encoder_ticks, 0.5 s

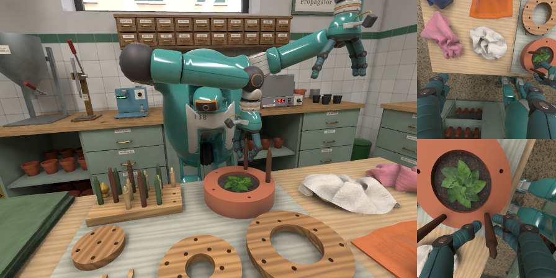R joints 99 22 -83 99 -87 81 76, 338 72 915, -6 -2 -100, -94 -35 6, 17, tips 0 -17 145, 12 17 147, -12 17 147. L joints 99 92 -60 110 -66 106 -44, 370 337 1157, 0 0 -100, 0 -100 0, 126, tips 0 75 145, 12 -74 147, -12 -74 147. Torso joints 480. Base. Camera 900 -151 1160, -94 17 -30, 19 98 -4
3179,2303,1108,3174,1063,2969,2910,17,0,-17,145,12,17,147,-12,17,147,3170,3099,1365,3302,1302,3259,1542,126,0,75,145,12,-74,147,-12,-74,147,480,0,0,2048

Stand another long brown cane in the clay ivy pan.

3202,2315,1132,3180,1091,2990,2910,19,0,-18,145,12,17,147,-12,18,147,3170,3100,1365,3303,1302,3258,1542,126,0,75,145,12,-74,147,-12,-74,147,480,0,0,2048
